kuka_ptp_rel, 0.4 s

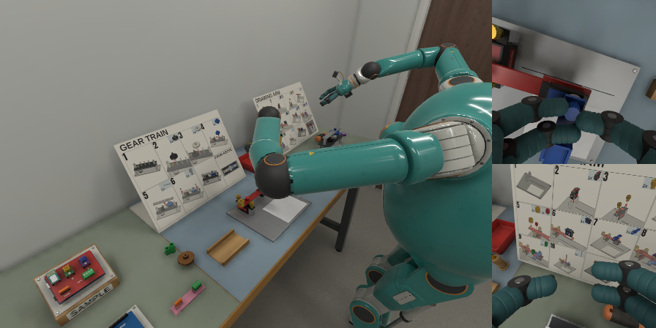R joints 91 98 -78 128 -117 38 -41, 528 -268 235, 72 27 -63, 36 -93 1, 30, tips 0 -24 129, 12 23 131, -12 23 131. L joints 72 62 -54 105 -97 94 -19, 465 226 84, -1 -1 -100, 26 -97 0, 0, tips 0 10 129, 12 -13 131, -12 -1 126. Torso joints 465. Base. Camera 38 826 589, 57 -65 -51, -76 -65 -2

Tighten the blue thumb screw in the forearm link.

R: PTP_REL {A1 -0.01, A2 -0.06, A3 -0.02, A4 -0.08, A5 0.02, A6 -0.01, A7 -0.04}
L: PTP_REL {A1 0.87, A2 1.03, A3 -1.52, A4 -0.21, A5 0.78, A6 -1.17, A7 -48.24}
L: GRIP(0.0)
